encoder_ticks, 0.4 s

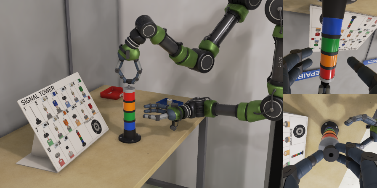R joints -29 39 90 -24 -94 -151, 640 36 269, 0 0 -100, -99 17 0, 19, tips 0 -19 144, 12 18 146, -12 18 146. L joints -40 -7 90 -92 -72 8, 566 51 125, 99 -14 0, 14 99 0, 65, tips 0 42 145, 12 -41 147, -12 -41 147. Torso joints 599. Base. Camera 715 1618 744, -7 -94 -32, -100 8 -1
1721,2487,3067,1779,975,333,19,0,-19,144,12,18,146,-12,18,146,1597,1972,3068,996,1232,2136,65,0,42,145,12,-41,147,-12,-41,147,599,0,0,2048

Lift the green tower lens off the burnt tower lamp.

1774,2402,3151,1793,984,318,4,0,5,133,12,-3,138,-12,-1,138,1651,2062,2951,978,1283,2167,66,0,41,145,12,-41,146,-12,-41,146,599,0,0,2048
